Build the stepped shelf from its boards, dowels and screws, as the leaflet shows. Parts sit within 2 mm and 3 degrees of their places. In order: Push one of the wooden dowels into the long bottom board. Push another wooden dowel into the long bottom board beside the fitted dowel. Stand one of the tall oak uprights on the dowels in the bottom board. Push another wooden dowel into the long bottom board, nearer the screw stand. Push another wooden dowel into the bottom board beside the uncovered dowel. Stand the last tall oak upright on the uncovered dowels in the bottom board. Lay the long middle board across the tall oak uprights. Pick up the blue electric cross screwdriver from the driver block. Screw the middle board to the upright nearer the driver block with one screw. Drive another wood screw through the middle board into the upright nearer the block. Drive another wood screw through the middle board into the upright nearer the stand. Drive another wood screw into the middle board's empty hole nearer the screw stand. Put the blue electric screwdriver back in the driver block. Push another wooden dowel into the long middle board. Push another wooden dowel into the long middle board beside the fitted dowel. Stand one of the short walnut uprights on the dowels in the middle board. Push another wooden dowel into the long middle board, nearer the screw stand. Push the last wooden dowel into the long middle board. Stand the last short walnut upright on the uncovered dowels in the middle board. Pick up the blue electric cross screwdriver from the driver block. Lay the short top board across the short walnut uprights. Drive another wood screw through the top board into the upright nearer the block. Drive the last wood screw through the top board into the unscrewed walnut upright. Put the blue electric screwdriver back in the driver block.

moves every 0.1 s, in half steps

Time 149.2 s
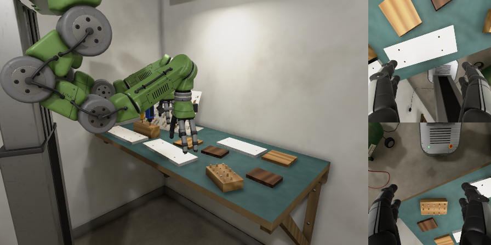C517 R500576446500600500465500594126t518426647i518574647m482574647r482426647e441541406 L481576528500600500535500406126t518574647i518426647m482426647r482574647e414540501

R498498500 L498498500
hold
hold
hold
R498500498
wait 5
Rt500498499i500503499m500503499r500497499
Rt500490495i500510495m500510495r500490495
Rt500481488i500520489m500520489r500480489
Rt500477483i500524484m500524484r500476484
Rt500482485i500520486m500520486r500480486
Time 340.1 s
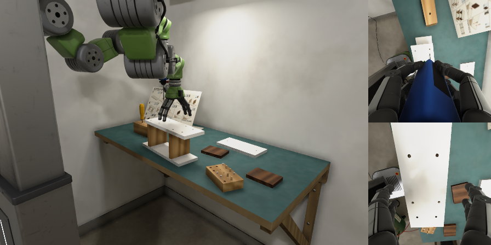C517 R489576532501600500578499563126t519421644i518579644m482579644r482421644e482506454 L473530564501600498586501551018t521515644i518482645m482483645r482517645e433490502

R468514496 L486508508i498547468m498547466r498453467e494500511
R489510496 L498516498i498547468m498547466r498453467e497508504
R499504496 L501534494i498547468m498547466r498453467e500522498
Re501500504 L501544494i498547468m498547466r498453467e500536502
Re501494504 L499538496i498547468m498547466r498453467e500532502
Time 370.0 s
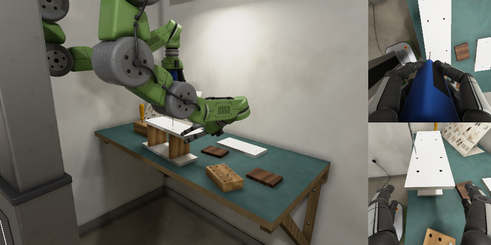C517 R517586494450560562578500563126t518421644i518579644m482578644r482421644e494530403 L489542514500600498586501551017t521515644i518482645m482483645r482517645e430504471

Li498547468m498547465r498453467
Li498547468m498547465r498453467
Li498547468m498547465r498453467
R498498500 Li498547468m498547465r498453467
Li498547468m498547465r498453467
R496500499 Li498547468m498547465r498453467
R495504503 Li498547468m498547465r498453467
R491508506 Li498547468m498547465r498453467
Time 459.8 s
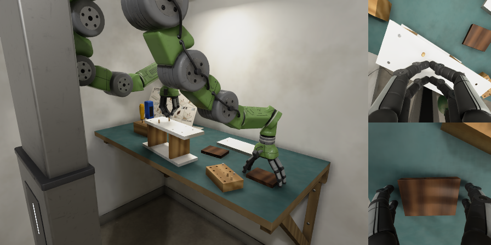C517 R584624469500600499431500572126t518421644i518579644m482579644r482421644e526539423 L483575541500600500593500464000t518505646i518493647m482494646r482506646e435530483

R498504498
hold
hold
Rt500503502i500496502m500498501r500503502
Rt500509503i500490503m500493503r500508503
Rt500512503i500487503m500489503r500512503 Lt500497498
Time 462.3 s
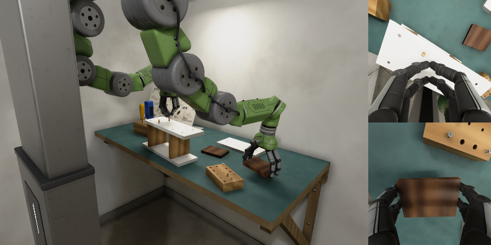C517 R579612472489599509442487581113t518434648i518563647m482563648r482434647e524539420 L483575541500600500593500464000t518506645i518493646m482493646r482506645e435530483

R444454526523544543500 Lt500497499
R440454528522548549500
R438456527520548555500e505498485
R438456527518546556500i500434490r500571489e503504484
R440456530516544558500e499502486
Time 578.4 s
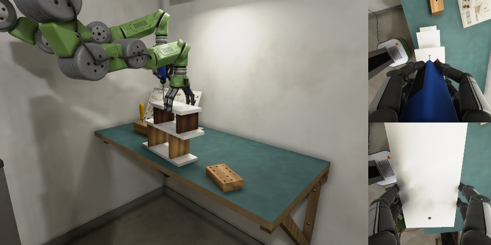C517 R496561520499600503578499562113t519433648i518563648m482563648r482434647e456502455 L475527545501600498586500552016t520515645i518483645m482481645r482519645e412483507

hold
L497544504
hold
hold
hold
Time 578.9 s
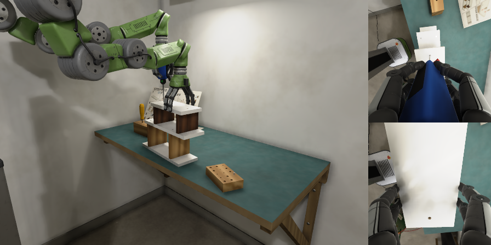C517 R496561520499600503578499562113t519433648i518563648m482563648r482434647e456502455 L475527545501600498585500552016t520515645i518483645m482481645r482519645e412484507

L497544504
hold
hold
hold
L495544503
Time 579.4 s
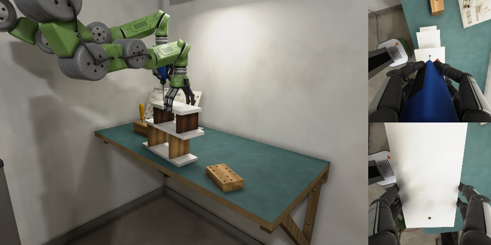C517 R496561520499600503578499562113t519433648i518563648m482563648r482434647e456502455 L475528545501600498585500552016t520515645i518483645m482481645r482519645e412484507

hold
hold
hold
L497542504
L497542504
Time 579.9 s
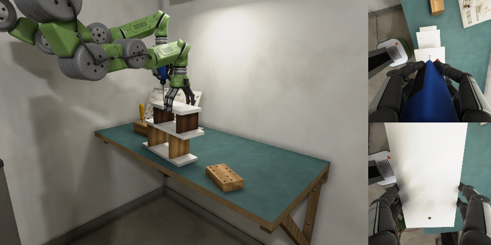C517 R496561520499600503578499562113t519433648i518563648m482563648r482434647e456502455 L475528545501600498585500552016t520515645i518483645m482482645r482519645e412484507

L498542502
L498542502
L497542504
L497544504
hold
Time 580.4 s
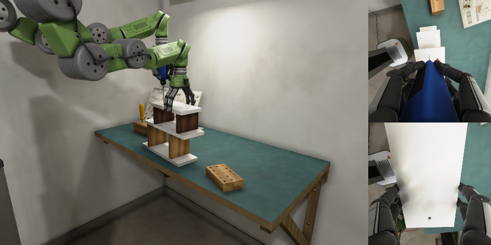C517 R496561520499600503578499562113t519433648i518563648m482563648r482434647e456502455 L475528545501600498585500552016t520515645i518483645m482482645r482519645e412485507

hold
hold
hold
L497542504
L497544504
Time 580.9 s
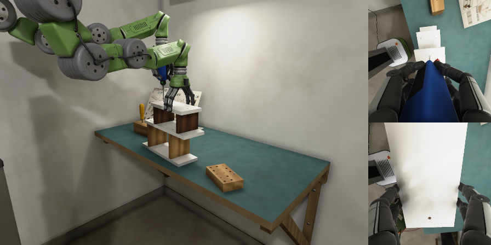C517 R496561520499600503578499562113t519433648i518563648m482563648r482434647e456502455 L475529545501600498585500552016t520515645i518483645m482482645r482519645e412485507

hold
hold
hold
hold
L495544503
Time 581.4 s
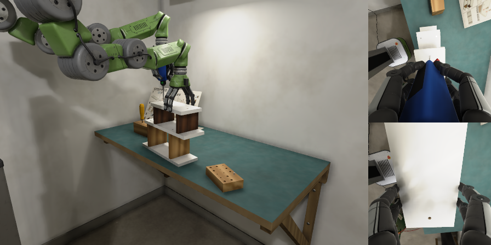C517 R496561520499600503578499562113t519433648i518563648m482563648r482434647e456502455 L475529545501600498585500553016t520515645i518483645m482482645r482519645e412485507

hold
hold
L497542504
R500514502 L497536504
R500512500 L498528502
R498508500 L496518501
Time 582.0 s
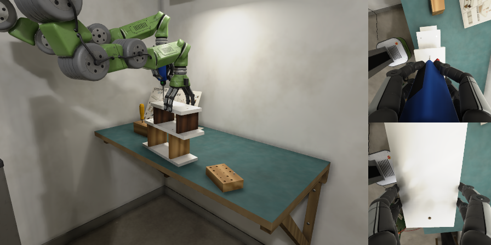C517 R496561520498600503578500562113t519433648i518563648m482563648r482434647e456502454 L475529545501600498585500553016t520515645i518483646m482482645r482519645e412485507

R498506500t499526503i501453498m501447496r501561496 L496506499
R496504499t500509502i500484502m500482502r500521503 L496498499
R496500497t501500500i500501500m500501500r500500501 L494492497
Rt501499500i500502500m500502500r500499500 L494486497
Rt500499500i500502500m500502500r500499500 L494480497
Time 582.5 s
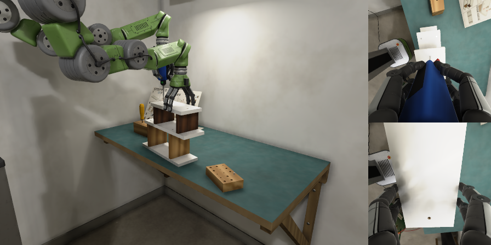C517 R497561520498600502578500562118t519430647i518564648m482564648r482431647e455502453 L475528545500600497586501551016t520515645i518483646m482482645r482519645e411484506

Rt500499501i500502501m500502501r500499501 L494476497
Rt500496500i500506500m500505500r500496500 L494476497
Rt500491497i500511497m500511497r500490497 L494480497
Ri500510496m500511496r500492497 L496484497
R496494497i500508497 L496490497
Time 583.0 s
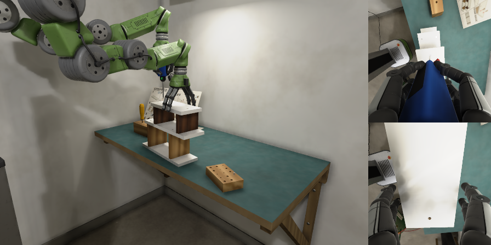C517 R496561520498600503578500562126t519422645i518574646m482574646r482423645e455502453 L475523545500600498586501551016t520515645i518483646m482482646r482519645e412480506

R496488497
R499478496i500502499m500502499
R502468490504500503500
R513462474511498508500
R526466456517496515500e523502462 Le504496503
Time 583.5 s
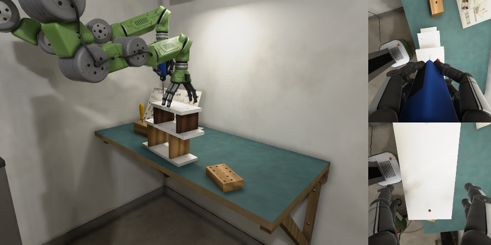C517 R498554518496600506578500563126t519421644i518578644m482578644r482421644e456500451 L475523545500600498586501551016t520515645i518483646m482482646r482519645e412480506

R543470435528494524500
R554478418535494531500
R562488408539494534500
R564498406538494536500
R564510406538492536500
